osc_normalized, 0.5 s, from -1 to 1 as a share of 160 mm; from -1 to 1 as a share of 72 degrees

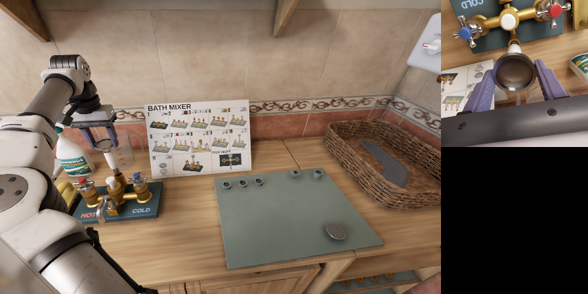R 508 591 1115, 0 0 -100, -56 83 0, 56. Base. Head 28 37. Camera 247 41 1473, 70 37 -61, 47 -88 0

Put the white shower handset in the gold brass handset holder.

[0.010, 0.000, -0.072, 0.000, 0.000, 0.000, 0.17, 0.000, 0.000, 0.000, 0.000, 0.000]
